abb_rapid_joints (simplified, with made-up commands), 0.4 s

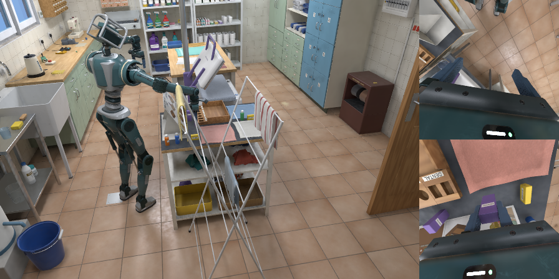R joints 90 101 -116 98 -95 65 -138, 278 -566 114, -1 -1 -100, -68 -73 1, 33. L joints 107 32 -83 117 -69 97 -93, 342 83 384, 0 0 -100, 0 100 0, 110. Torso joints 487. Base. Camera -1151 -1913 1134, 65 55 -52, 63 -78 -4
T_ROB_R: MoveAbsJ [90.2,100.7,-116.0,98.3,-94.8,64.9,-137.9], v10, fine, tool0;
T_ROB_R: g_MoveTo 33.3;
T_ROB_L: MoveAbsJ [107.5,32.3,-82.9,117.2,-69.2,97.5,-92.8], v10, fine, tool0;
T_ROB_L: g_MoveTo 110.0;
Set_torso [486.6];
Set_base [0.0,0.0,0.0];

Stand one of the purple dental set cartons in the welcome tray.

T_ROB_R: MoveAbsJ [89.6,98.1,-115.0,97.9,-94.6,65.6,-123.0], v50, fine, tool0;
T_ROB_R: g_MoveTo 30.6;
Set_base [-0.1,0.0,0.0];
